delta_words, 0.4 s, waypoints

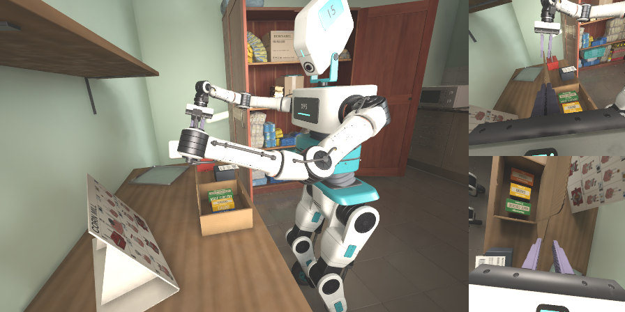R -207 222 1001, -23 94 -24, -94 -28 -18, 29. L -149 198 690, -20 35 92, 98 6 19, 2. Base. Camera 1296, -2 30 95, 100 6 0

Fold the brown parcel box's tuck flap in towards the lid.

R right 0 tipaway 0 L right 25 down 7 away 4 tipnear 5 tipleft 26 close 2 B500500500
